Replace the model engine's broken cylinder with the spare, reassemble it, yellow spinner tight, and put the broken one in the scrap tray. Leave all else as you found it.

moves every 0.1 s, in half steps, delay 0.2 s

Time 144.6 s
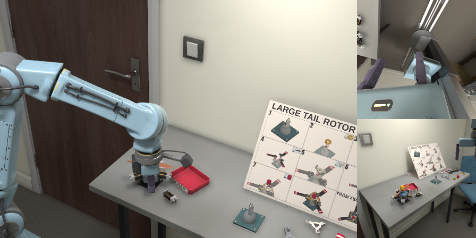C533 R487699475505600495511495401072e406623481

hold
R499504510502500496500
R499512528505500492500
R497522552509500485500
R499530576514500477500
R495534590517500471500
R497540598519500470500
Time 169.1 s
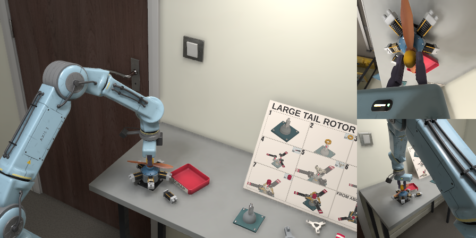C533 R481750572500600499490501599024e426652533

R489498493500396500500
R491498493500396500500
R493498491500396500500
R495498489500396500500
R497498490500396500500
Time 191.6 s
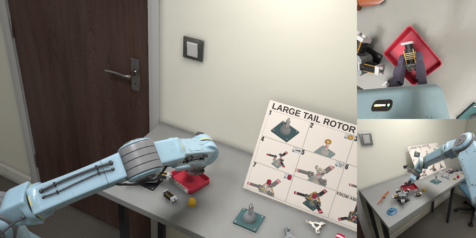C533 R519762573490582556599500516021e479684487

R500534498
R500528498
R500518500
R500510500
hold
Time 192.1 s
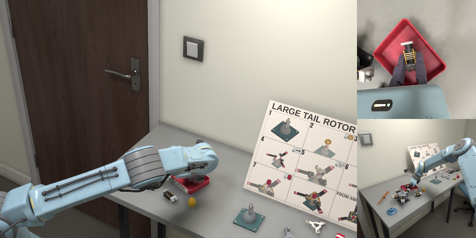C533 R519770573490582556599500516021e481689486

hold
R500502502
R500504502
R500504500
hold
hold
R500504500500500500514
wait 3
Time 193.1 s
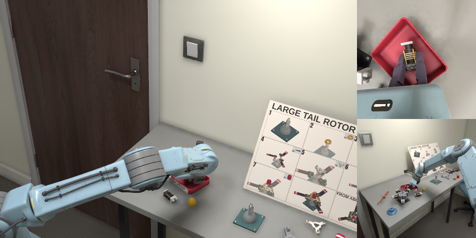C533 R519771573490582556599500516021e481690487

R502498500
R504498500
R504488500
R502472500
R498452498499490492500
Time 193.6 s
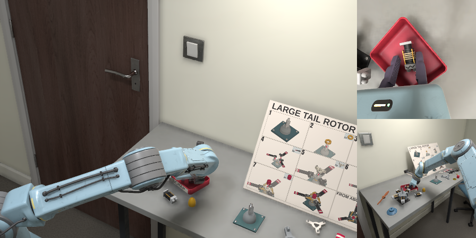C533 R520771573490582556599500516036e481690487

R491436491498470480500
R486438483495448465500
R482460476494430455500e488468479
R478480474493418451500e492478477
R477492472491414451500e494482481
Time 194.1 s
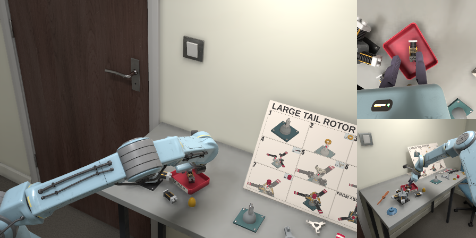C533 R519760572491584554594490531035e478681485

R478498474490412453500e496486484
R479502472490412457500e495490485
R478506474490410459500e495490487
R477506472490408461500e497492488
R478506474489408465500e497494488
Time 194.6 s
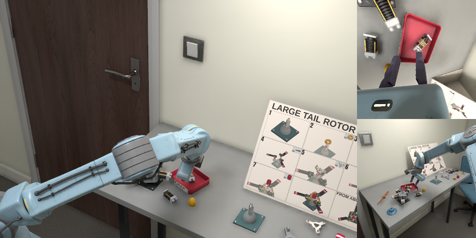C533 R513756564493592539524463590035e476677479

R479508472489406469500
R476508474489406471500
R477508472487406473500
R479508472486404475500e499494494
R479508472486402479500e501498492
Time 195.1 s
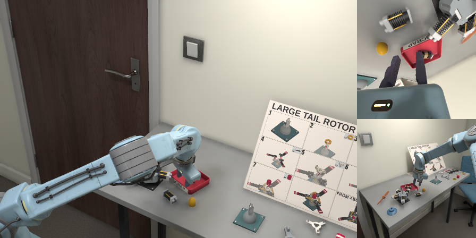C533 R506758556496597525436478573036e475675476

R479508472486402483500
R478510474485404485500
R478512474487406489500
R478512474487408493500e500500498
R484512478488426495500e502504498
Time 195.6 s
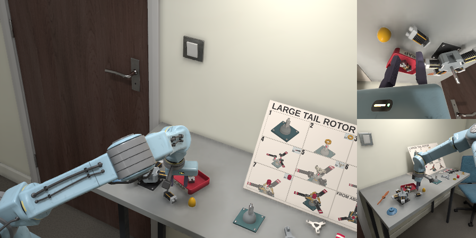C533 R501760549499600510400499493036e475672475

R489516485490448497500
R493514491494470497500
R498506498498488500500
hold
R500500500
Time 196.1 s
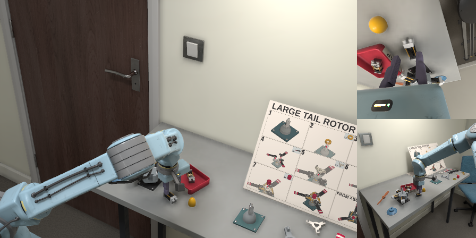C533 R497764544500600500422500438036e475673475

hold
R500506502
R500518504
R500526504500502500500
R500530502
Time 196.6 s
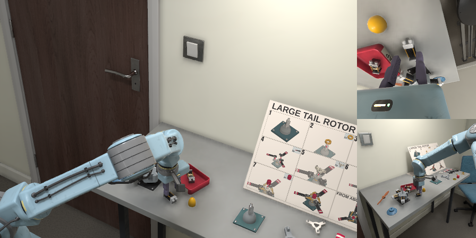C533 R497765544500600500422500437036e475673476

R500530500
R502528500
R500518500
R500508500
hold
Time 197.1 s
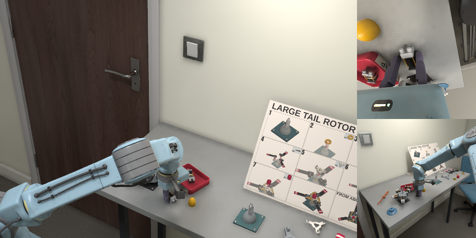C533 R497772544500600500422500437035e477677478

hold
R502500502500500500465
R506500505
hold
R502496500
R500484500e499496492
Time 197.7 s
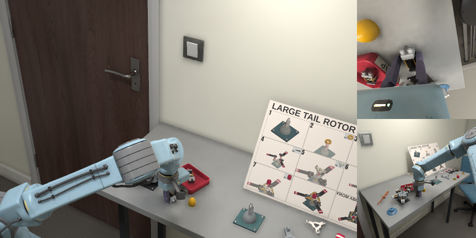C533 R497773545500600500422500437029e477678478

R498468500
R494446503500506500500
R483430508500514500500
R464434521500532500500
R447450531500552500500e472460519
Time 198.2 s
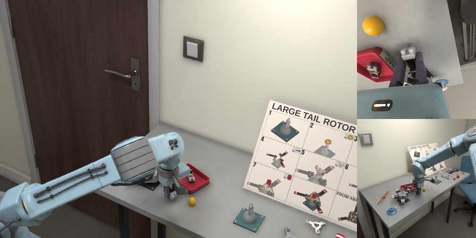C533 R497766545500600500421500439021e476674477

R436474540500560500500e479472530
R436496538500560500500e485482535
R453512528500544500500
R474518516500526500500
R489512507502512502500
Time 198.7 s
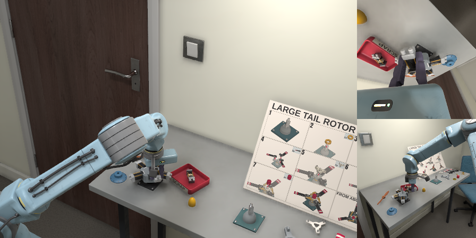C533 R485755552500600500403500474021e469665483

hold
R500500500500500500500
hold
hold
R502502500
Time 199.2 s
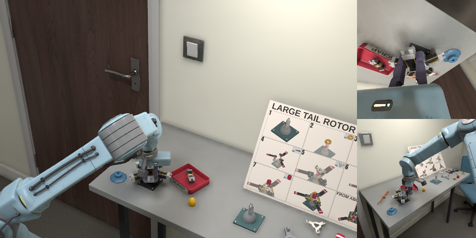C533 R479758555500600500400500492021e469665485

R502504502
R500510502
R500514502
hold
R500502500
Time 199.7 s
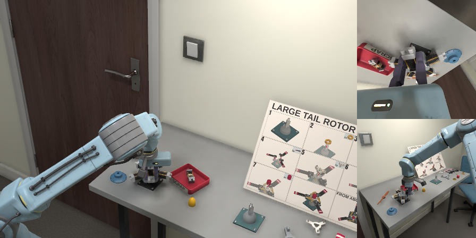C533 R480759556500600500400500491021e469666486

hold
hold
R500514500
R500526500
R500526500
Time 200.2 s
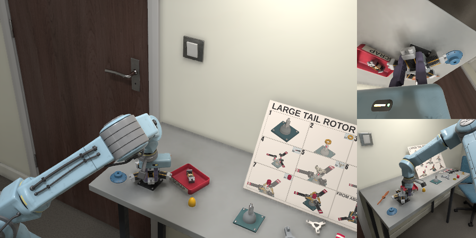C533 R480760556500600500400500491021e470666486

R500520500
hold
R500504500
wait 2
R500504500500500500521
hold
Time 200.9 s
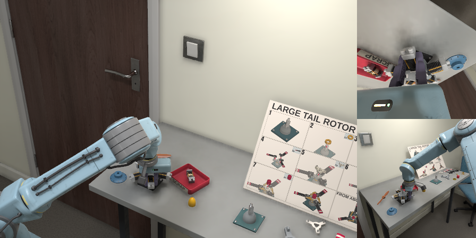C533 R480765556500600500400500491021e471669488

hold
hold
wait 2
R500500500
R496498500
R496490500
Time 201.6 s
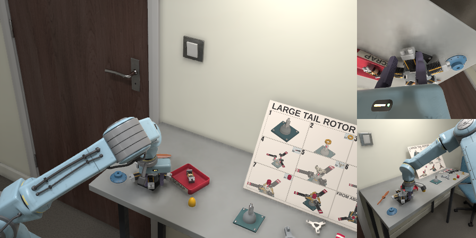C533 R479765556500600500400500491042e471669488

R498474500
R496452502500494498500
R492430503501484494500e475462486
R483426510503462488500
R474438518504436482500
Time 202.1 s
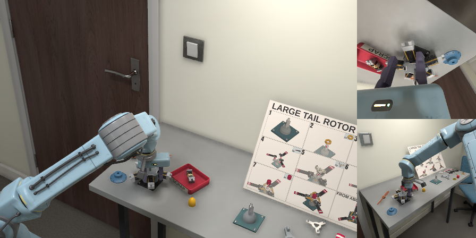C533 R478758556501600501401501488042e469665487

R468460521502422476500
R466478523499416472500e473470509
R464490523495416469500e476476516
R466500523493418467500e474478524
R465506525489418467500e471480531
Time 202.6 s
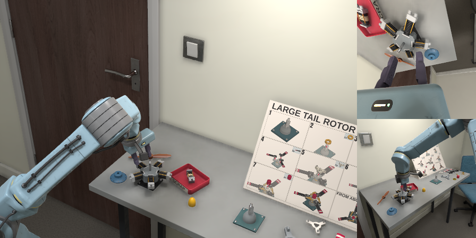C533 R471745561519598508431520431042e460654486

R466510523485420464500e470482537
R464518523482422462500e471486547
R464528523478424462500e474494558
R468544521477432464500e482510567
R474562518481446470500e495528570
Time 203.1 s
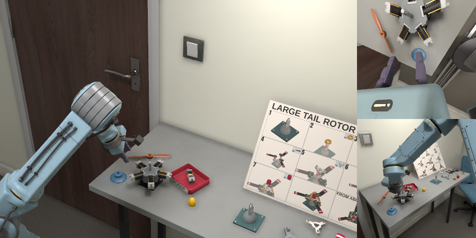C533 R461748567541589519506518402042e453649495

R483564512486464479500e506536563
R491550505493484489500
R498530500
R500512500
hold
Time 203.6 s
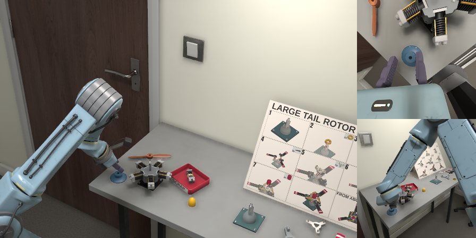C533 R456762571551583524543499410042e452656511

hold
R500512502
R498524504
R498528504
R500524502
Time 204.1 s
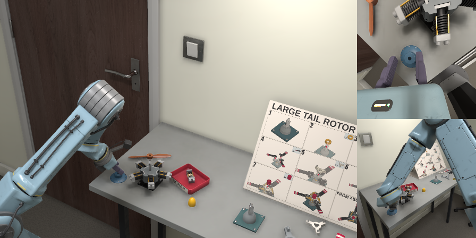C533 R456765571551583524543500410042e453658513

R500516500
hold
hold
hold
R500500504500500500460
R499498506500500500460
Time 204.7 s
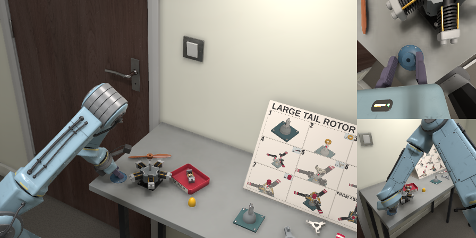C533 R455769571551583524543500410042e454662516

R500500504500500500460
R500498500
R500482500
R500462500
R508440497e482456462
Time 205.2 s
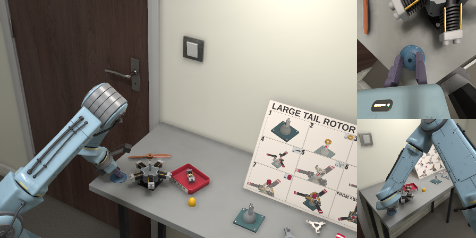C533 R455769572551583524543500410029e454661516

R518422496e477446446
R535414491e474442437
R551418489e474450435
R572432487e486464438
R582448484e497480445
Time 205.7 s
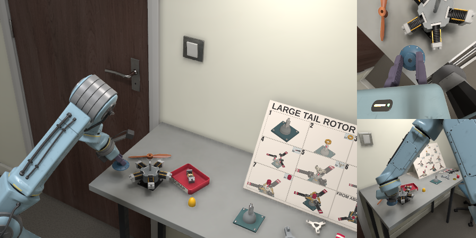C533 R460752571551583524543500410029e448649505

R586468482e510494459
R580486484e519506470
R555508489
R527522495
R510516499
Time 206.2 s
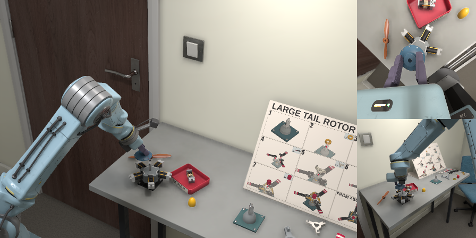C533 R481740567550583524543500410029e448645492

R502506498
hold
hold
R500502502
R500504504
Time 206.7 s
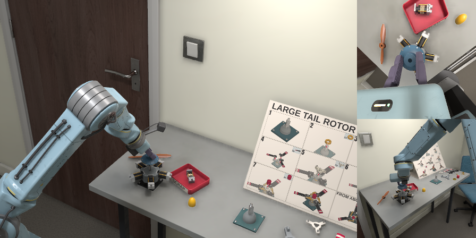C533 R484743566551583524543500410029e451647492

R500512502
R500518500
R500522500
R500520500
R500512500
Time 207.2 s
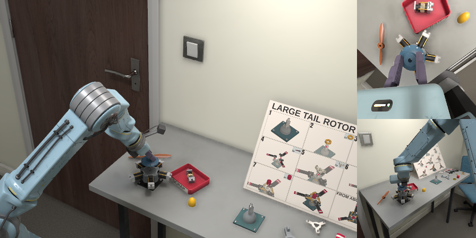C533 R484745566550583524543500410029e452648493

hold
hold
R500510500
R500522500
R500528500
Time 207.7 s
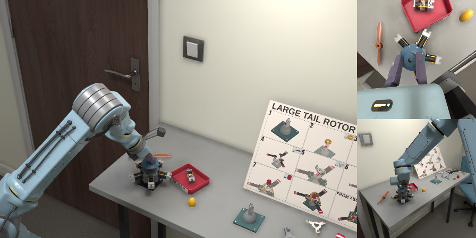C533 R484748566551583524543500410029e454650494

R500528500
R500524500
R500516500
R500508500
hold
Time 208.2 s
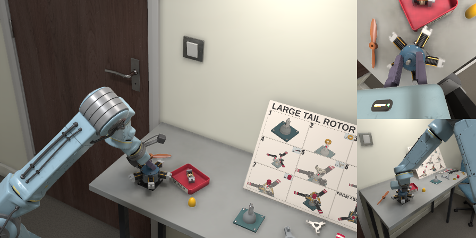C533 R484755566551583524543500410028e457654497

hold
R500504500500500500510
hold
hold
hold
R500500500
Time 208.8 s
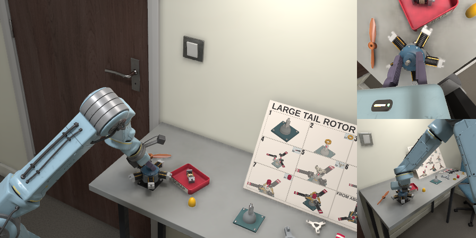C533 R484756566551583524543500410035e457654497

R502498496
R502490496e501496488
R500476496
R500456500
R500434502
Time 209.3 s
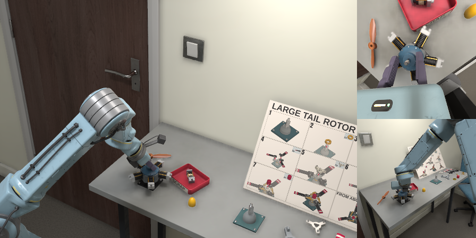C533 R485754566551583524543500410039e457654496

R498426516
R496434542500502500500e475482508
R496466566500504498500
R497508578500506498500
R496536584500506498500
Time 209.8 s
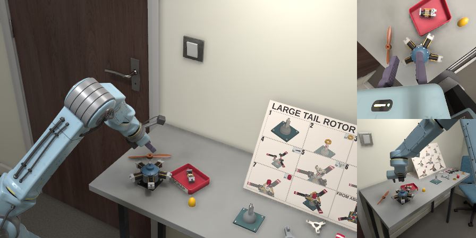C533 R484738572551583524542500409039e449646494

R496546584502506498500
R495552578502506498500
R495562570502506498500e515564574
R496570558e516566564
R498574538500502498500e513560551
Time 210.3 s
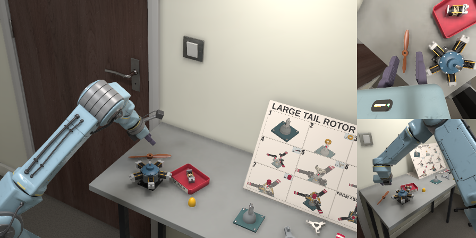C533 R483749594554582521536500407039e452658514

R498564522e511548537
R499548510
R500528502
R500510500
hold
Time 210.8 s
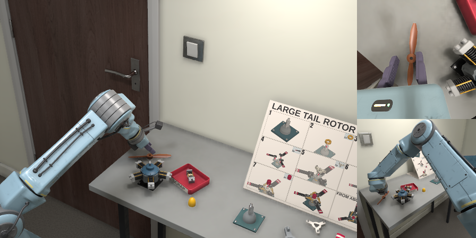C533 R483765601555581520535500406039e455672526

hold
R498514502
R496528504
R498532504
R498524502
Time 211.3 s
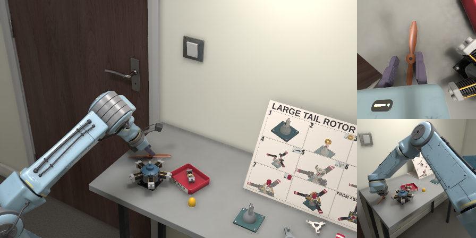C533 R482768602555581520535500406039e456674527

R498514500
R500506500
R500500500
hold
hold
hold
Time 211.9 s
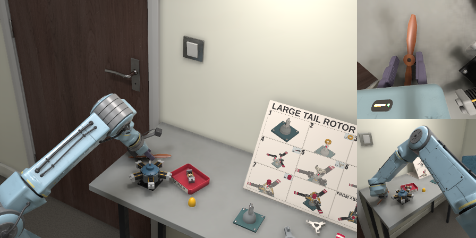C533 R482772602555581520535500406039e456677530

R500500504500500500462
R499500506
hold
R500498500
R500482500
R500460496500502500500e498476484
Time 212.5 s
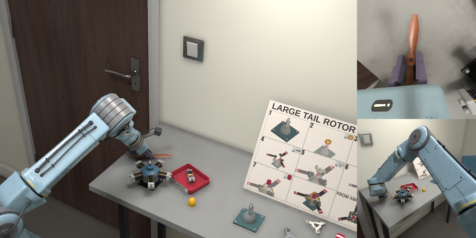C533 R482772603555581520535500406024e456677530

R500436482500504500500e495458469
R501422464500506500500
R502422442500512500500
R503434422500516502500
R505444410500520502500
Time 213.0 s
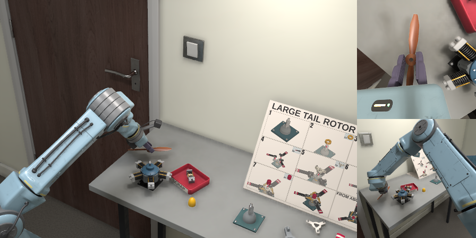C533 R482760599555581519533500405023e454668524

R505450404500520500500e484442434
R503462404498520500500e484450436
R505476410498518500500e483460446
R504498440500514500500
R503518468500508500500
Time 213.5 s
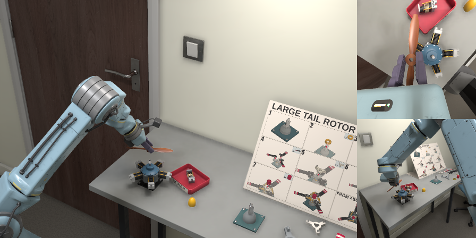C533 R483745577557581511518500402023e449651506

R501520488
hold
hold
hold
R500502502
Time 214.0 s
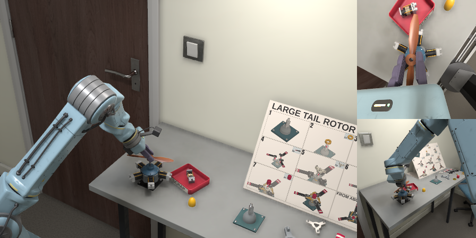C533 R483746566558581505509500400023e449649503

R500504502
R500508502
R500512500
R500516500
R500518500
